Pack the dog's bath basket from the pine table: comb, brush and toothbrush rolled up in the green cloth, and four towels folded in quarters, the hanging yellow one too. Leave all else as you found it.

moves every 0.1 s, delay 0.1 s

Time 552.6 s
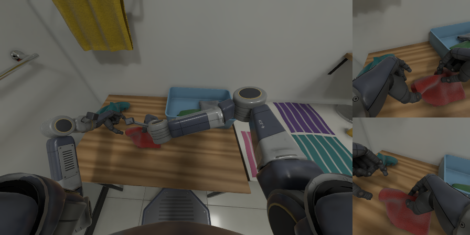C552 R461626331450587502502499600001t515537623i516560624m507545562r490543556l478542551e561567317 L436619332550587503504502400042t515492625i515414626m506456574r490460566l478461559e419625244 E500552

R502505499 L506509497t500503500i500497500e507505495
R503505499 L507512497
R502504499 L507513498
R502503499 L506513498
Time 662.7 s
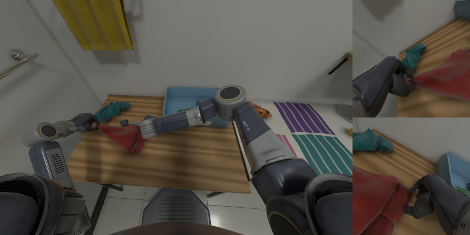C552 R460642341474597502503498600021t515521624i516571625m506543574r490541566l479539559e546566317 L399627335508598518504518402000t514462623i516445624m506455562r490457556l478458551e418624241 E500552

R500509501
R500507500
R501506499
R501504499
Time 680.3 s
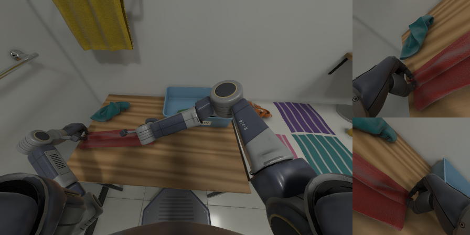C552 R467643337498600507491493599000t517538623i516556624m506545563r490543556l478541551e542562317 L377644330496600508506509401000t514462623i516445624m506455562r490457556l478458551e424627247 E500552

R500503499 Li501507498
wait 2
Lt502491497
R501498498 L501498498i501508497
R501490495503500500500e497493500 L501491496503500501500
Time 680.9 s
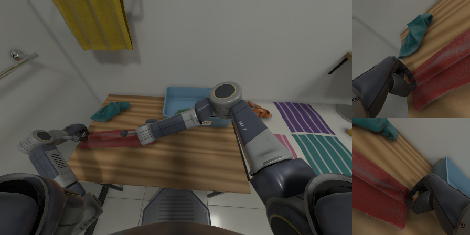C552 R467645337498600505491494599000t517538623i516556624m506545563r490543556l478541551e542563317 L377645330496600507506507400000t514462623i516445624m506455562r490457556l478458551e424627247 E500552

R501481491506500501500e496488500 L501483492507500501500
R501478488508500501500e497489500 L501480490508500500500
R502481486508500501500e494492499 L501481488508500500500
R501483485507500500500e493492499 L501482486507500501500
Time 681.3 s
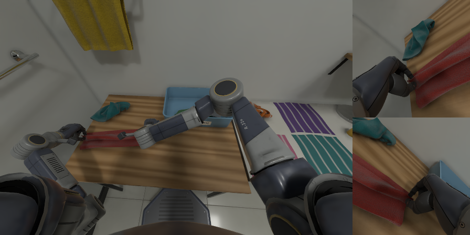C552 R467639334497599513491487599000t517538623i516556624m506545563r490543556l478541551e542559317 L377639327495599515506515401000t514462623i516445624m506455562r490457556l478458551e427628246 E500552

R501483483505500500500e493493499 L501483484505500501500
R502484480505500500500e492493498 L501484482504501500500
R502486478505500500500e491494498 L502485480504501500500
R501489479504500501500e489496497 L501489479505500500500
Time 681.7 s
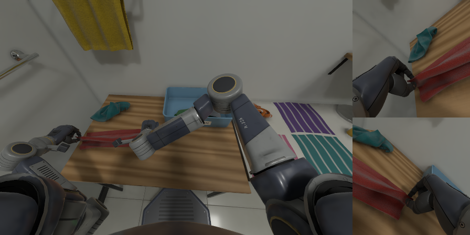C552 R468631327496598522491478597000t517538623i516556624m506545563r490543556l478541551e538556317 L377632321495597523505524403000t514462623i516445624m506455562r490457556l478458551e430629244 E500552

R501493480504500501500 L501492480505500500500
R501497480505500500500 L502496482504500500500
R502499481505500500500 L501498483504500500500
R501500483504500500500 L501500485505501500500
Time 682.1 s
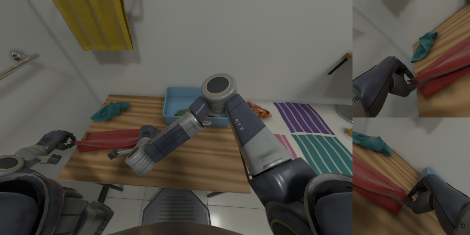C552 R468628319495596529491471595000t517539623i516556624m506545563r490543556l478541551e533556315 L378629313494595530505531405000t514462623i516445624m506455562r490457556l478458551e434630242 E500552

R501500488504500500500 L501500489505500500500
R501500496505500501500 L501500497504500500500
R501500505505500501500 L500500504504500501500
R501501512504501500500e498498499 L501501511504500500500
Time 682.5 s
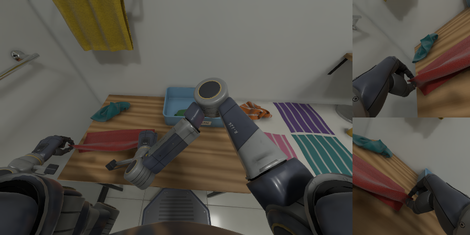C552 R468628315495593535491464593000t516539623i516556624m506545563r490543556l478541551e529558314 L378629309494593537505537407000t514462623i516444624m506455562r490457556l478458551e439631242 E500552

R501502517504500500500e500496501 L501501515505500500500
R500502518505500501500 L500501516505501501500
R501502518505500501500 L500502515505500501500
R500503516504500500500 L501503514504500500500
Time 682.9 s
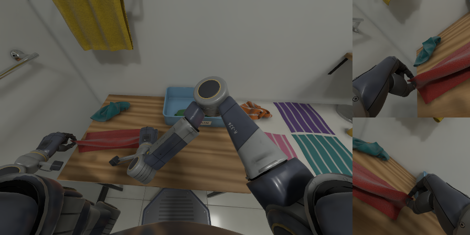C552 R468629322494591541492458591000t516539623i516557624m506545563r490543556l478541551e529557314 L378629315494590543504543410000t514462623i516444624m506455562r490457556l478458551e439631242 E500552

R500506515503500500500 L501505514503500500500
R500508514503500501500 L500508514503500501500
R501510514503500501500e500503500 L500510513504500501500
R501511513503500500500 L501511511504500500500e504500503
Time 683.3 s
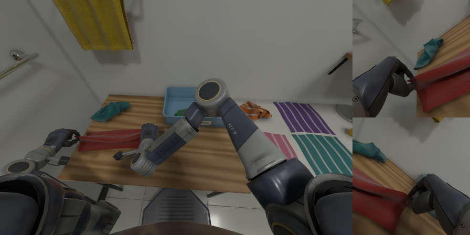C552 R467631329494589546492454588000t516539623i516557625m506545563r490543556l478541551e530558314 L377632322494588547504548412000t514462623i516444624m506455562r490457556l478458551e440631242 E500552

R500510510503500500500 L501510510503500500500
R501510508 L501509508
R501510507 L501509507
R501509506501500501500 L501508506
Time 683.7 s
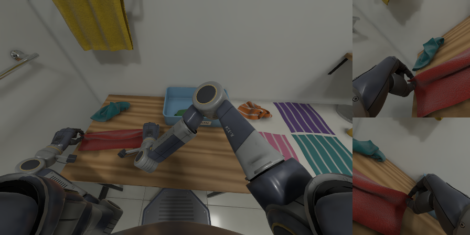C552 R467636334494587549492451587000t516539623i516557625m506545563r490543556l478541551e530561314 L377637327494586551504551414000t514461623i516444624m506455562r490457556l478458551e441631243 E500552

R501509505 L501508505
R501509504 L500508503
R501508503e503510500 L501507502
R501505501e503508500 L501504501
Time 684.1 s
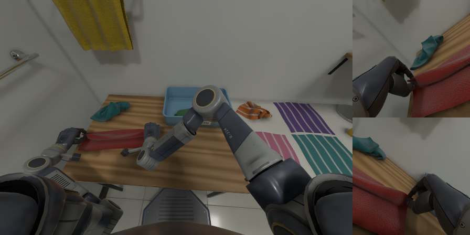C552 R467641337493587550493450586000t516539623i516557625m506545563r490543556l478541551e530564314 L377641330494586551504551414000t514461623i516444624m506455562r490457556l478458551e441631243 E500552

hold
hold
hold
R500501500493500499500 L501500500494500500500
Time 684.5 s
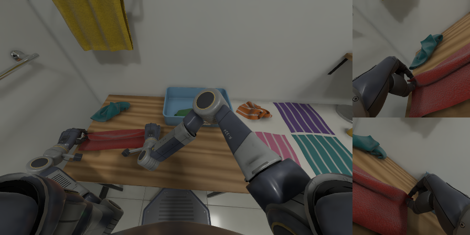C552 R467642338493586550493450586000t516539623i516557625m506545563r490543556l478541551e530566314 L377642330494586551504551414000t514461623i516444624m506455562r490457556l478458551e442631243 E500552

R500502502487500498500 L501502501487500499500
R501502503485500499500 L500502502484499499500
R501503502485499499500 L500502502484499499500
R500503501484499499500e512493504 L501502502484500499500
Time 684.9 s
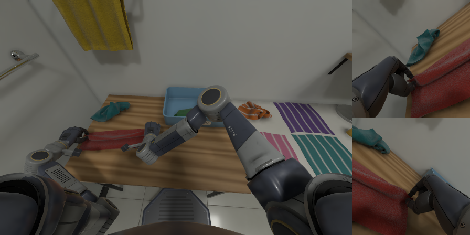C552 R467644338495593536492464593000t516539623i516556624m506545563r490543556l478541551e535564315 L377644330495593537505537407000t514462623i516444624m506455562r490457556l478458551e437630244 E500552

R500503501484500498500 L500503502484500499500
R500504502485500498500 L500503502484499499500
R501504503486500499500 L500503502485499500500
R501502502491500500500t499505499i501494498m500500502r500499502l500499501 L501501502491500500500t502494499i501504499m500500502r500501502l500501501
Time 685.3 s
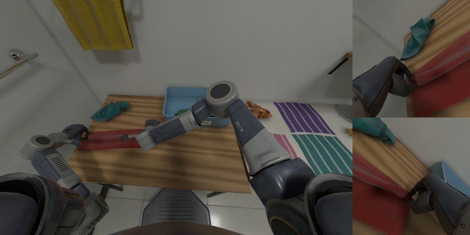C552 R467645338498599513491487599000t516539623i516556624m506545563r490543556l478541551e540562317 L377645331496599513506514401000t514462623i516445624m506455562r490457556l478458551e428628248 E500552

R501500501t499497500i500502500m500499504r500499503l501499503 L501499502497500500500t501502501i499497501m500501507r500501503l500501503
R501500501t499493501i499507501m500499509r500498508l501498507 L501499502t501507501i499492501m500500507r500502508l501503506
R501500502500500500500t499491501i499508501m500499506r500499505 L501499502t501508501i499492501m500501509r500501505l501502507
R501500502t499490501i499509501 L501499503500500500500t501511501i499491501
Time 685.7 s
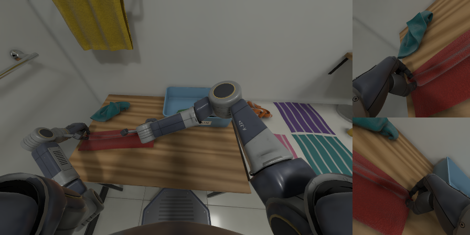C552 R467646339498600505491495599000t516536623i516559624m507544567r490541560l479540554e542562317 L377646332496600505506505400001t515465624i516441625m506456568r490459560l478460554e424626250 E500552

R500499502499500500500t499490501m500500502r500500502l500500502 L501500503499500500500i499495501r500500502
R500499502t499491501m500500502l500500502 L501500503t500510500i499495500r500500502
R501499502t499491501i500503500m500500502r500500502e499497500 L500499502t500508500i500497500r500500502
R501500501t500493500m500500502r500500502 L500499502t500510500i500495500r500500502
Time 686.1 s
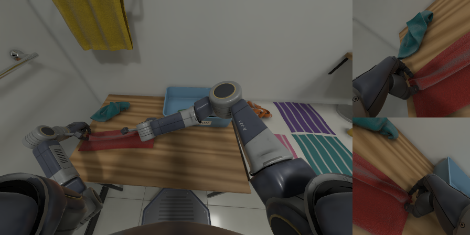C552 R467646340498600504491496599015t515525624i515567625m507544572r490541564l478539559e542562317 L377646333496600504506504400014t515474624i515433626m506457574r490459564l479461559e423626251 E500552

R500500501499500500500t500493500i500504500 L501499503500500500500t500508500
R500500502 L501499503499500500500t500508499i500495500
Rt500494500i500504500 L500499503t500507499i500496500
R501500502 L500500502t500507500i500495500
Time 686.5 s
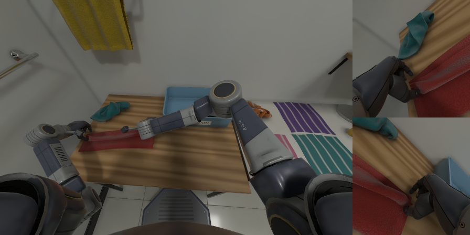C552 R467646341498600503491497600024t515518624i515571625m507544574r490540566l478539560e542562317 L377646335496600503506503400026t515484624i515428626m506457574r490459566l479461559e422625252 E500552

R501500502499500500500t500495500i500504500 L501500502t500507500i500495500
R501499502 L501499503499500500500t500505500i500496500
R501499502t500498500 L500499503t500503500
L500499501t501500500
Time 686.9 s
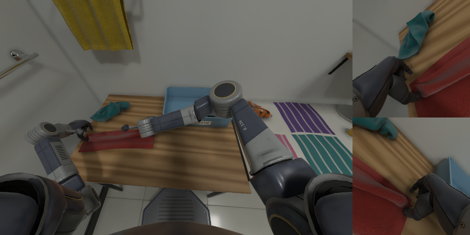C552 R467646342498600502491498600031t515514624i515575626m507544574r490540566l478539560e542562317 L377646336497600502506502400036t515491624i515422626m506457574r490459566l479461559e421625253 E500552

R500498499t500501500 L501498499t500498501
R500492498t500502500 L501492499t500496501
R499486497t500503500 L501485499t500496501
R499483498t500503500 L501481499t500496500
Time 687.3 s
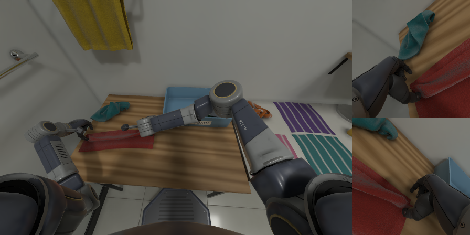C552 R466644342498600502491498600031t515513624i515576626m507544574r490540566l478539560e542561317 L377645336497600501506502400036t515490624i515421626m506457574r490459566l479461559e420624253 E500552

R498482498t500503500e500487501 L501482499
R499482497 L501482499e491494502
R499483497 L501483499e492493501
R499489498 L500489499
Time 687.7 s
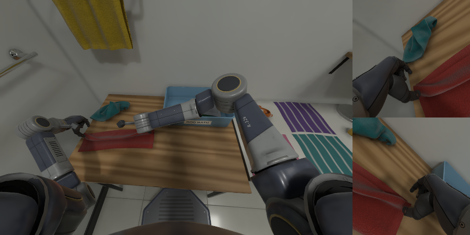C552 R466637341498600502491498600028t515517624i515576626m507544574r490540566l478539560e542556317 L377637336497600501506502400032t515486624i515421626m506457574r490459566l479461559e417622254 E500552

L501497499
hold
hold
R486500493500500502500 L512499494500500498500i500501500
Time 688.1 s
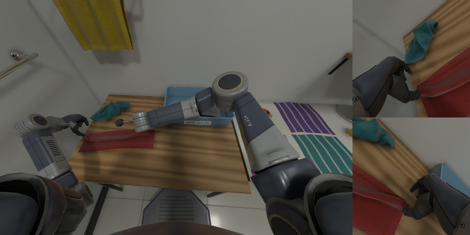C552 R465635341498600502491498600028t515517624i515576626m507544574r490540566l478539560e542555317 L377635336497600502506502400032t515486624i515421626m506457574r490459566l479461559e415622255 E500552

R472500487499501505500 L523499489500500495500
R468499485499501506500 L525499487501499493500t500496500i500505500r500500499
R470499487500501506500 L524500488501499493500t500498500i500501500r500501500
R472501487500501506500e479506493 L523500489500500493500
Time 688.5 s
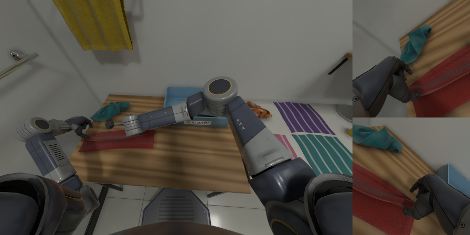C552 R453635336492600500492499600028t515517624i515576626m507544574r490540566l478539560e536558316 L386635332504600502507502400029t515484624i515424626m506457574r490459565l479461559e420624253 E500552

R475501488500501506500 L521500490500500493500e509504495
R478501490500501506500 L519501491500500493500
R480501491499501506500 L517502492500500493500i500501500
R484500492499501506500e491503496 L513500493500500493500t500499500
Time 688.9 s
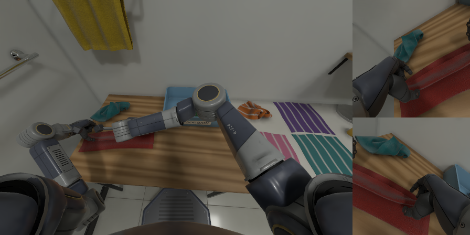C552 R442635332483599500494499600028t515517624i515576626m507544574r490540566l478539560e528561313 L395635329514599503507502400029t515484624i515423626m506457574r490460566l479461559e425627250 E500552

R488502493500501506500e494502497 L510501494500500493500
R492501495500501506500 L507502496501500493500
R496502497500501506500 L504503497500499493500
R499505499500501504500 L502505498
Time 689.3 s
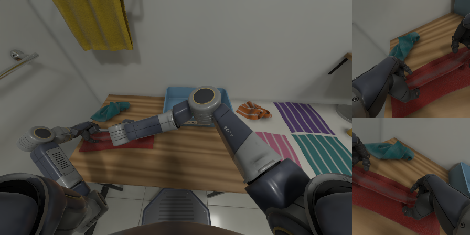C552 R437636330475597500495499600028t515517624i515576626m507544574r490540566l478539560e525563312 L399636327525597503508501400028t516483624i515424626m506457574r490460566l479461559e428628249 E500552

R501509499 L501508499500500499500
R501512499 L501512500
R501514499 L501514499
R501513499 L501514499
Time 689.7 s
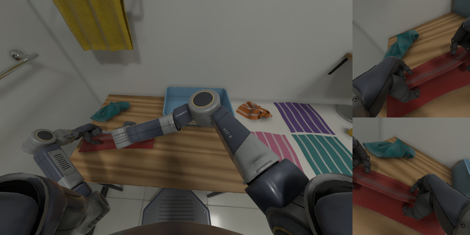C552 R436641330472596500496499600028t515517624i515576626m507544574r490540566l478539560e526566312 L399641327527596503508501400028t516483624i515424626m506457574r490460566l479461559e429628249 E500552

R501512499 L501512499
R501509499e497503498 L501508499
R501506499 L501506499
R501504499 L501504499
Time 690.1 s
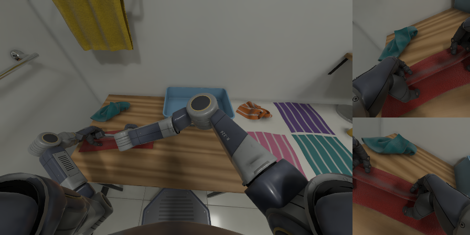C552 R436646329472596500496499600028t515517624i515576626m507544574r490540566l478539560e525569311 L399646326527596503508501400028t516483624i515424626m506457574r490460566l479461559e432629248 E500552

R501503499 L500503500
Lt499500500
hold
Rt499500500 L501501499t499499500
hold
Rt499498500i499503500 Lt499501500i500498500
R501501500 L501500500i500497499
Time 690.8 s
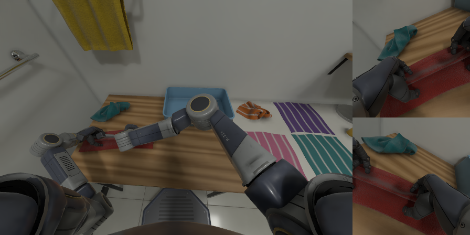C552 R436647330472596500496499600027t515517624i515576625m507544574r490540566l478539560e524569311 L399647327527596503508501400028t516483624i515424626m506457574r490460566l479461559e432629248 E500552

R501501501t499495500i499506500 L501500502t498504500i499495499
R501501502t499495500 L501501502t498505500i499495500
R501501502t499494500i500507500 L500501502t498506500i499494500
R501501502t499493500i500507500 L500500502t498506500i500494500
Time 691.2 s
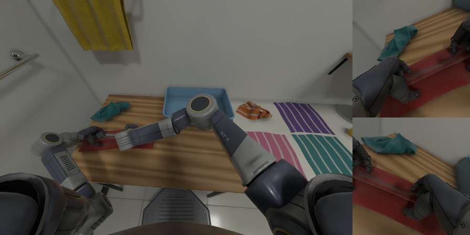C552 R436647330472596500496499600032t515514624i514579625m507544574r490540566l478539560e524569311 L399647327527596503508501400032t515486624i515420625m506457574r490460566l479461559e432629248 E500552

R501501502t499493500i500507500 L501500502t498507500i500493500
R501501501t499492500i500507500 Lt498506500i500494500
R501501501t499491499i500508499 L500500501t498507499i500493500
R501501501 L500500501t499507499
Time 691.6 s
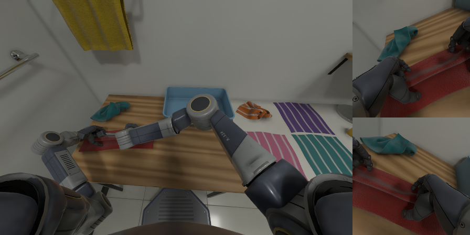C552 R436647332472596500496499600041t515509624i515587625m507544574r490540566l478539560e524570311 L399647328527596503508501400040t515491624i515413625m506457574r490460566l479461559e431629248 E500552

R501500501t499492499i500504499 L500500501t499508499i501495500
R501500501t499494500i500499501 L501500501t499507500i501500500
R500500501t499493500i500499501 L501500502t499507500i500500501
R500500501
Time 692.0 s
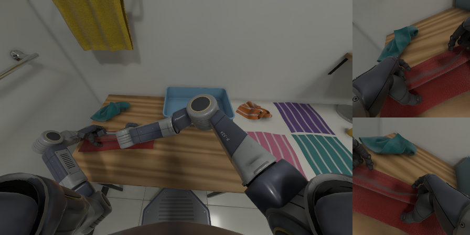C552 R436647332472596500496499600051t515501624i515591625m507544574r490540566l478539560e525570311 L399647329527596503508501400050t514498624i515409625m506457574r490460566l479461559e431629248 E500552

R501500501t499495500i500502500 L501500501t499505500i499499500
R501500501t500497500 L501500502i500499500
R501500501
Rt499500500 L500500500t499501500
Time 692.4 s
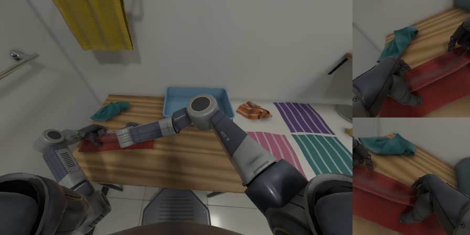C552 R436647333472596500496499600056t515497624i515592625m507544574r490540566l478539560e525570311 L399647330527596503508500400055t514503624i515408626m506457574r490460566l479461559e430629249 E500552

Rt500505501i501496501 Lt500496501i500503500
Rt500510501i501492501m500500498r500500498l500500498 Lt500490501i500509500m500500498r500499498l500499499
Rt500515501i501488500m500500497r500500497l501500497 Lt501484501i501513500m500500497r500500497l501500497
Rt500514501i500489500m500500497r500500497 L501500500i500511500m500500497r500500497l501500497
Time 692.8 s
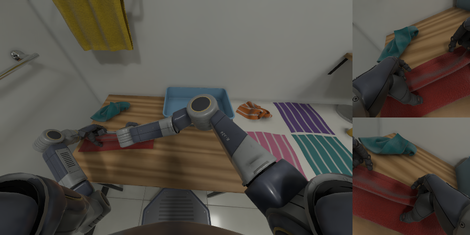C552 R436647333472596499496499600049t515501625i515587626m507544573r490540565l478539559e525570311 L399647330527596503508500400049t515499625i515414626m506457573r490460565l479461559e430628249 E500552

Rt500511500m500500497r500500497l501501497 Lt500489500m500500497r500500497l501499497
Rt500508499i500496499m500500497r500500497 Lt499492499i500504499m500500497r500500497l501500498
Rt499507499i500497499m500500497r500500497l500500498 Lm500500497r500500497l500500498
Rm500500497r500501498l500500498 L501500500m500500497r500499498l500499498
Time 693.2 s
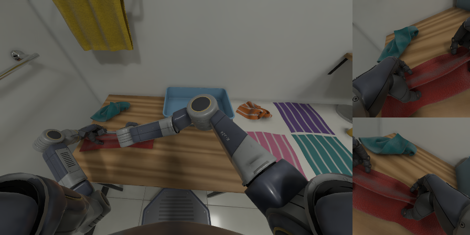C552 R436647333472596499496499600033t516512625i516577625m507544569r490540561l479540555e525570311 L399647331527596503508500400033t516488625i515423625m506457569r490460561l479461555e430628249 E500552

Rt499504500i500498500m500500499l500500499 Li500501500m500499499l500499500
Rm500500501r500501501l500500501 Lm500500501r500499501l500500501
Rm500500503r500500502 Lm500500503r500500502l500501502
Rt499502500i499500500 Li500500501l500500502
R501498499t499498500i500504500m500500503r500500502l500500502 L501498498t499502500i500496501m500500503r500500502l500500502
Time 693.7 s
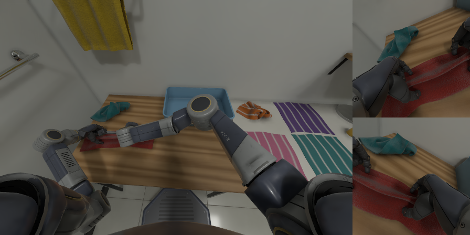C552 R436647333472596499496499600030t516514624i516575625m507544569r490541561l478540555e525570311 L399647331527596503508500400030t516486624i515425625m506456569r490459561l479460555e430628249 E500552

R501497498i500506500m500500504r500499503l501499503 L501497497t499503500i500494500m500500504r500501503l500501502
R501496497t499494500i500509500m500500504r500499503l501499504 L501496496t499506500i500492500m500500504r500501503l501501503
R501496497t499496500i500505500r500499503 L501496497t499504500i499495500
R500498500t499497500l500500501 L501498500i500498500r500500502l500500502
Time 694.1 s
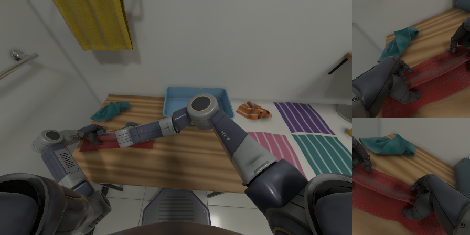C552 R436646332472596500496499600037t515511625i515583625m507543573r490540565l479539559e525569311 L399646329527596503508501400038t515490624i515417626m506457574r491460564l479461558e430629249 E500552

R500499503t500501500i500499500 L501499503t500499500i500501500
R501500504 L501500505t500498500
R501500505t500502500i500498500 L501500505
R501500506t500506500i500494500m500500499r500501499l500500499 L501499506t500494500i500505500m500500499r499500499l500500499
